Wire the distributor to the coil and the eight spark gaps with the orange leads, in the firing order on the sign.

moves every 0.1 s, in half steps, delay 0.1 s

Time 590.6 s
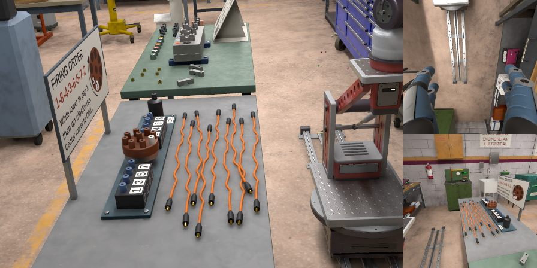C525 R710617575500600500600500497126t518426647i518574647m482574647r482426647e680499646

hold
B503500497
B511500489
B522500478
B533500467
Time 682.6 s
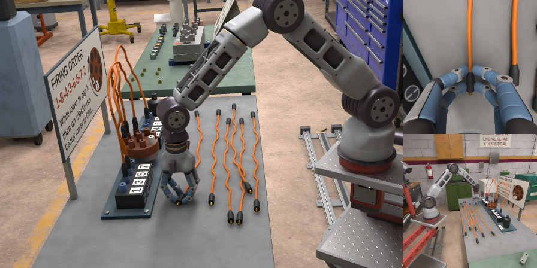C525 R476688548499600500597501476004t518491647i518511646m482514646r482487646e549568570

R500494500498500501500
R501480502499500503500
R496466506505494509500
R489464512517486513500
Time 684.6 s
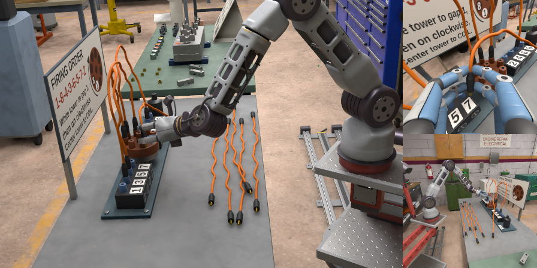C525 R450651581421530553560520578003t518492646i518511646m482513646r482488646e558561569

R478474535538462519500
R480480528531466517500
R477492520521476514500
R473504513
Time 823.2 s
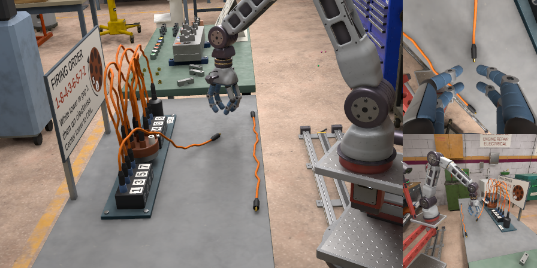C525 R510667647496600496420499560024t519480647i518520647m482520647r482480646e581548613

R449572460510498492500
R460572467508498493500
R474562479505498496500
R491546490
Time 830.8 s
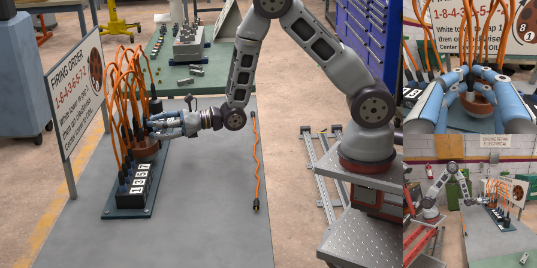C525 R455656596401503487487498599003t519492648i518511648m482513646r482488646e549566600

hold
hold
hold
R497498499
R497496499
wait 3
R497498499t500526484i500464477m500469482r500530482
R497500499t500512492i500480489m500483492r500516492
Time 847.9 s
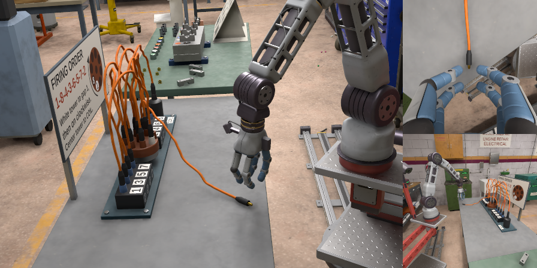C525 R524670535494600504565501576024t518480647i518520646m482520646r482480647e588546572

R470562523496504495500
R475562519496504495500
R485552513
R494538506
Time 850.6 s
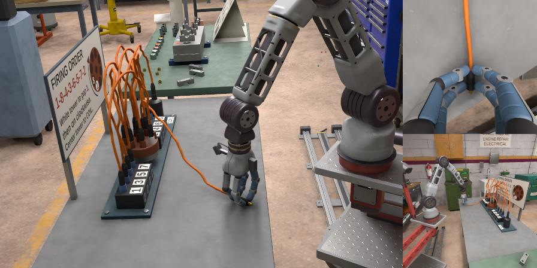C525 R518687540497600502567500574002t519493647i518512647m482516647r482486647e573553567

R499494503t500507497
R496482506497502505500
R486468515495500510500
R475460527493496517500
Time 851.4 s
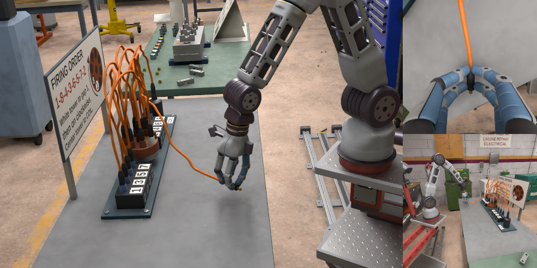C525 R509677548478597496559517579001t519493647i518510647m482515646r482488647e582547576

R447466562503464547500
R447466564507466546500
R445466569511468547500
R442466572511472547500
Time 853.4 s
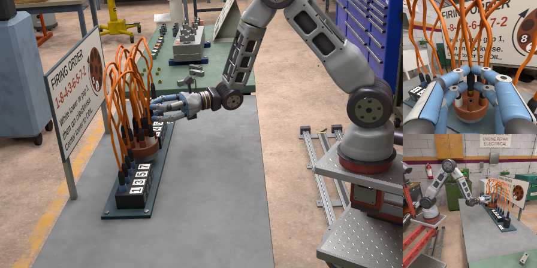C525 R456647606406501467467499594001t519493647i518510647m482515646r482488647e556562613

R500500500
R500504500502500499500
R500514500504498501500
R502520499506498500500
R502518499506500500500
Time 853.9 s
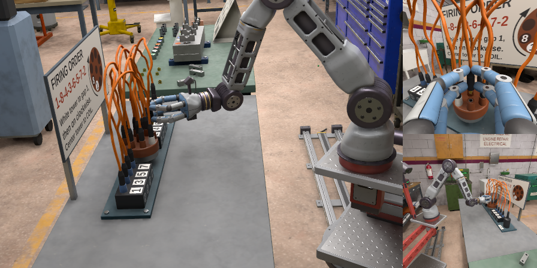C525 R456648606406501466466498594001t519493647i518510647m482515646r482488647e555563613

R501512497504500501500
R499512498
R500508500
hold
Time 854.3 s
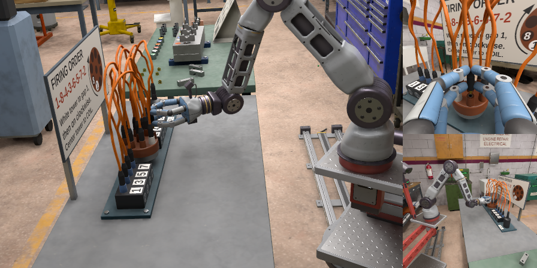C525 R457651606406502466466495594001t519493647i518510647m482515646r482488647e553564614

hold
hold
R500504500
R500508500
R500512500
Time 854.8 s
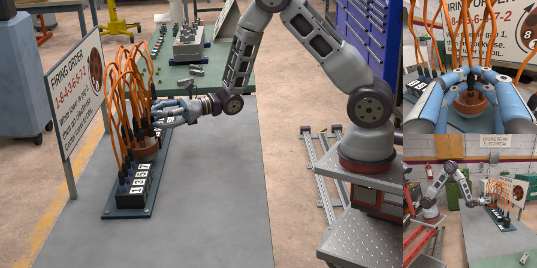C525 R457652606406502466466495594001t519493647i518510647m482515646r482488647e553565614

R500512500
R500510500
R500508500
hold
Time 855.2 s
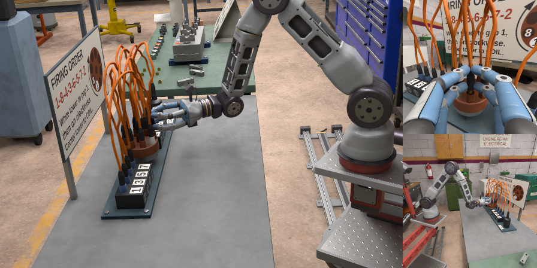C525 R457654606406502466466495594001t519493647i518510647m482514646r482488647e551566615

R500500500
hold
hold
hold
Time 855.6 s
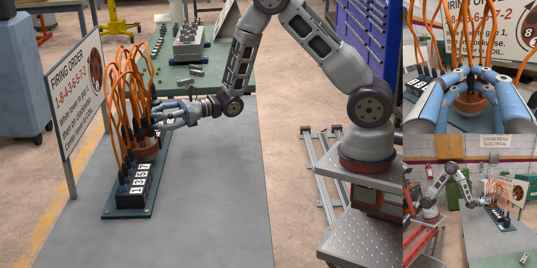C525 R457653606406502466466495594001t519493647i518510647m482514646r482488647e552566615

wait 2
R500506500
R500510500
R502514499
R502518499
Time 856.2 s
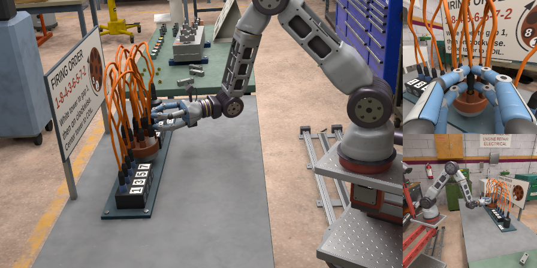C525 R456654606406501466466495594001t519493647i518510647m482514646r482488647e551567615

hold
hold
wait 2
R502506499
R500498500499500498500
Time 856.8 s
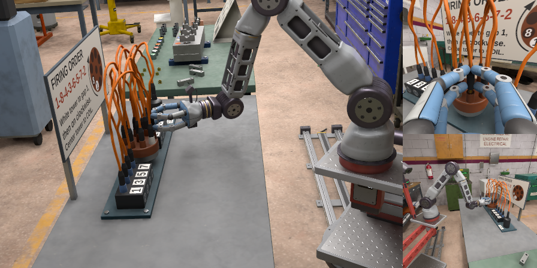C525 R456654606406501466466494594001t519494647i518510647m482514646r482488647e550567615

R497496499499500503500
R496498499496500508500
R496500499496500508500
R497502499
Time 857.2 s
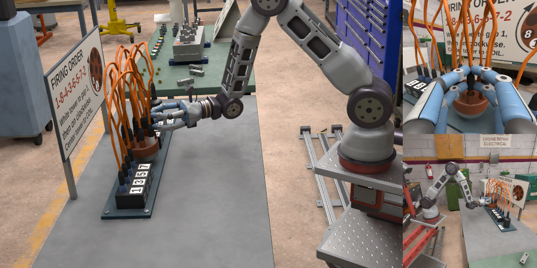C525 R456653605406498466466495594000t519494647i518510646m482514646r482488647e550568615

hold
hold
hold
R500504500
R500508500
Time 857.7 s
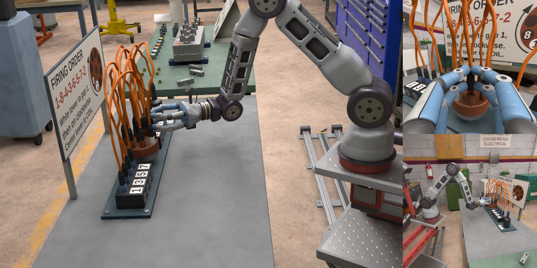C525 R456654605406497466466495594000t519494647i518510646m482514646r482488647e549569615

R500512500
R500514500
R500500500500500500500
hold
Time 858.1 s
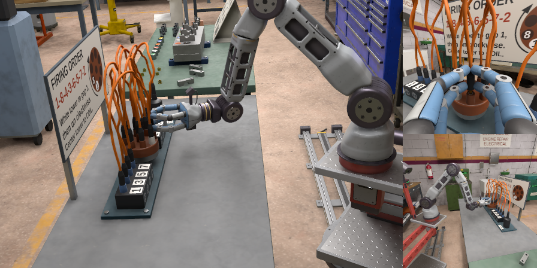C525 R456654605406496466466495594000t519494647i518510646m482514646r482488647e548570615

Rm500491497
hold
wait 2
R500504500501500497500
R500508500
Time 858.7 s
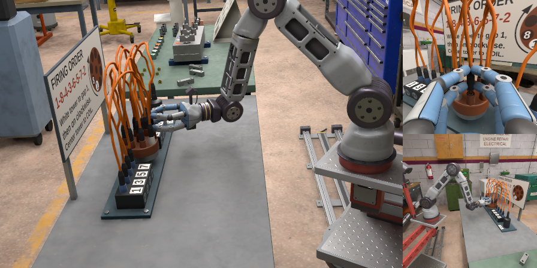C525 R456654605406496466466495594000t519494647i518510646m482514646r482488647e548569615

R500510500
R500512500499500498500
R500512500
R497514499
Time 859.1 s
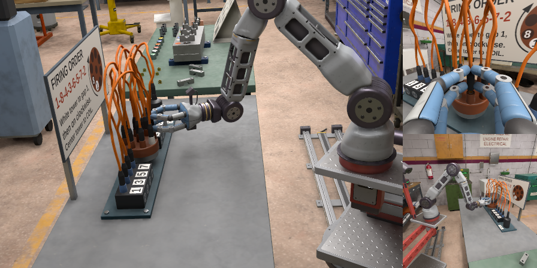C525 R456655605406497466466495594000t519494647i518510646m482514646r482488647e548569615

hold
hold
hold
hold
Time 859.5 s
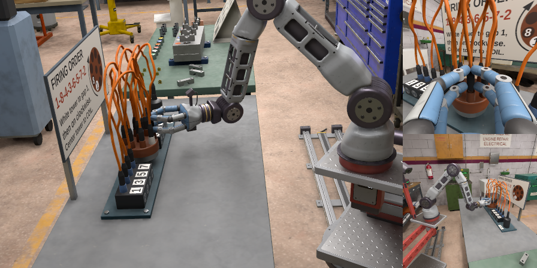C525 R456656605406497466466495594000t519494647i518510646m482514646r482488647e547570616

hold
hold
R500510500
R500512500
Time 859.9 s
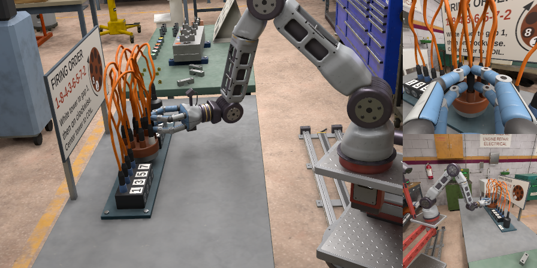C525 R456656605406497466466495594000t519494647i518510646m482514646r482488647e547570616

R500512500
hold
hold
R500508500t499504497i500493497m500492497r500507497
R500506500t499497499i500500499m500497499r500501499
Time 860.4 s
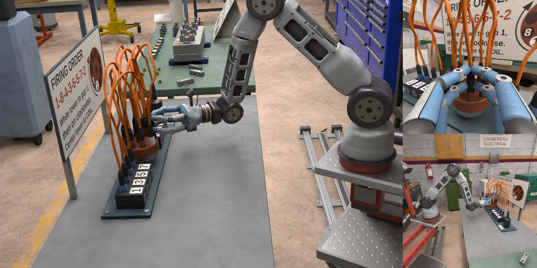C525 R456656605406496466466495594000t519494647i518510646m482514646r482488647e547570616

R499504498t499489500i500507500m500504500r500495500
R499502498t500487500i500510500m500506500r500493500
R496498499497500492500i500511501m500506501r500493500
R492494501494500487500i500506501
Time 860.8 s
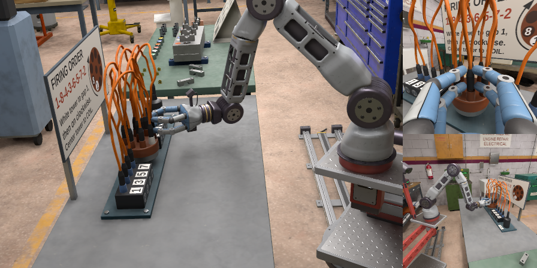C525 R456656605406497466466495594013t518485647i518514646m482517646r482484647e547570616

Rr500498500
R498500501499500496500
Rm500500499
hold
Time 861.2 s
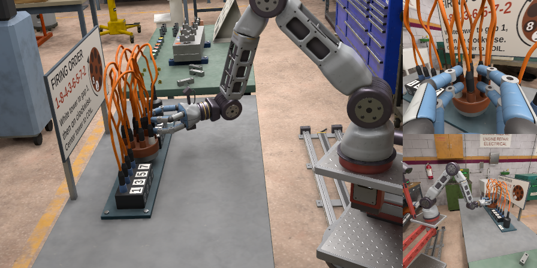C525 R455656605406502466466500594024t519480646i518520647m482520647r482480647e549568615

Rt500501500i500497500m500497500r500502500
Rt500504500i500494500m500496500r500505500
Rm500496500r500505500
Rt500504500i500494500m500495500r500505500
Rt500504500i500494500m500495500r500505500
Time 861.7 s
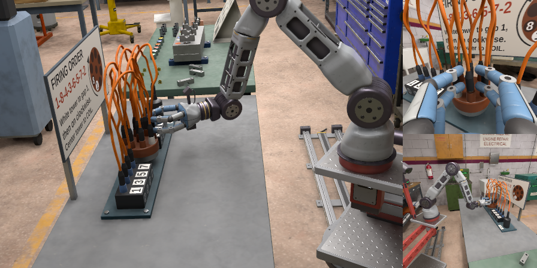C525 R455656605406502466466499594017t519483646i518516647m482517646r482483647e549568615

Rt500504500i500494500m500495500r500505500
Rt500504501i500494500m500500499r500500499
Rt500502500i500494499m500500499r500500499
Rt500501500i500498499m500498499r500503499
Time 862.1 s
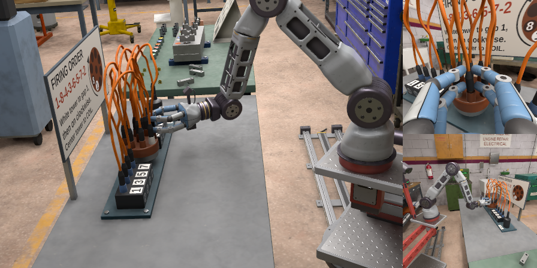C525 R455656605406502466466499594007t519487647i518510647m482515647r482485647e549568615

Rt500510495i500485493m500483494r500517494
Rt500520490i500472484m500471486r500530486
Rt500526485i500464476m500463478r500538477
hold
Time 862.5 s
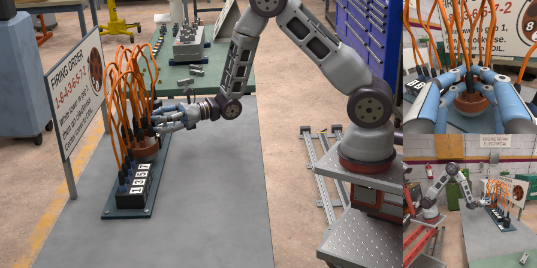C525 R455656605406502466466499594004t519488646i518508647m482514646r482487647e549568615

R500508500r500536478
R503518501
R503528501
R503534501
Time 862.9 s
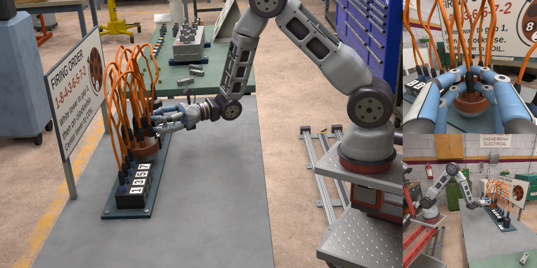C525 R455656605406501466466499594004t519488646i518508646m482513646r482487646e549569615

R503534501
R504530501m500465479
hold
R504526499
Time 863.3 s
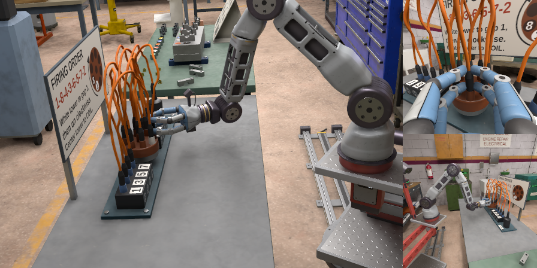C525 R455657606406500466466499594004t519488646i518508646m482513646r482487646e547570616

R504516499
R502504499
R502500499
R502500499
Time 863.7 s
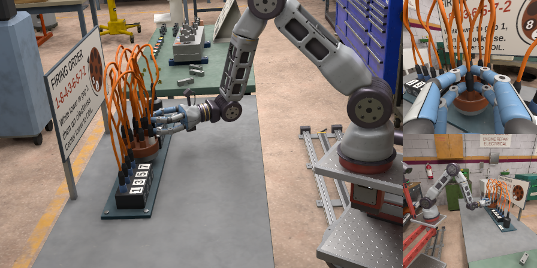C525 R455657606406502466466500594004t519488646i518508646m482513646r482487646e548569615

hold
hold
R502498499
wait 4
R502496499
R502494499
hold
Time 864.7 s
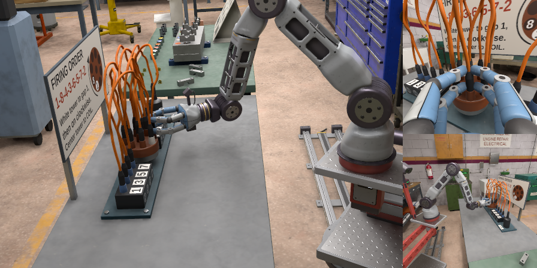C525 R455657606406502466466500594004t519489646i518508646m482513646r482487646e549569615

hold
hold
hold
R502492499
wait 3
R502494499t500522489i500468480m500468482r500533481
R502496499t500510495i500484491m500482492r500518491
Rt500497500i500504499m500500499r500500499
R504496501t500492500i500512500m500507500r500493500
R514496504500500500500t500491501i500513500m500507500r500493500
R523496507i500511501m500507500r500493500
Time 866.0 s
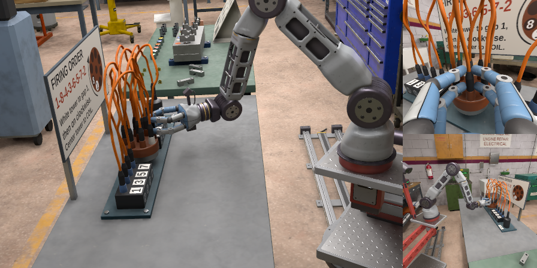C525 R455657606406502466466500594010t519486646i518512646m482516646r482485646e549569615

R540492514503500495500t500498500i500504500m500503500r500497500
R557482519504500488500
R574466526508500479500i500499500m500499500r500501500
R581452528510500472500
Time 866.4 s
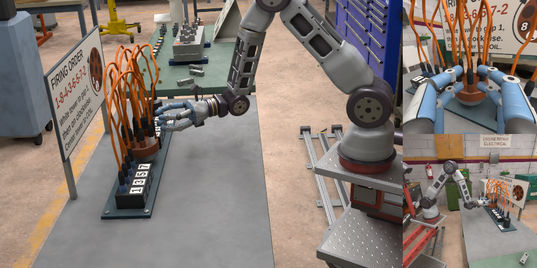C525 R463655608406506466466499594025t519480646i518521646m482521646r482479646e555564616

R578440527510500467500
R568440522511500465500
R550452517511500469500
R531466511507500477500
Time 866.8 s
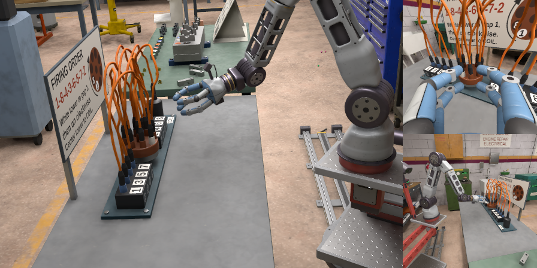C525 R479644614410529468466500594024t519480646i518520646m482520646r482480646e582548611

R512484504504500488500
hold
hold
hold
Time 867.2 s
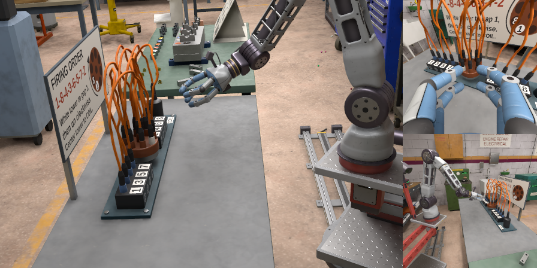C525 R483640616413539470467499594024t519480646i518520646m482520646r482480646e592544606

hold
hold
hold
hold
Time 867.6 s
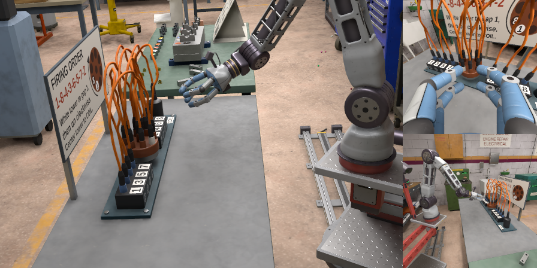C525 R483640615413539470467499594024t519480646i518520646m482520646r482480646e592544606

hold
hold
hold
hold
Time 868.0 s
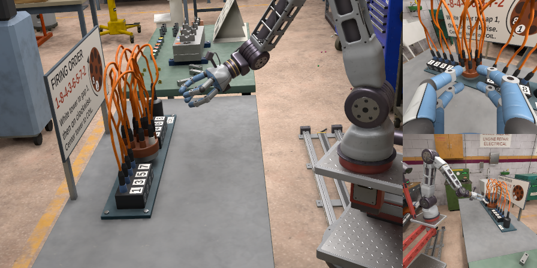C525 R483640615413539470467499594024t519480646i518520646m482520646r482480646e592544606

done
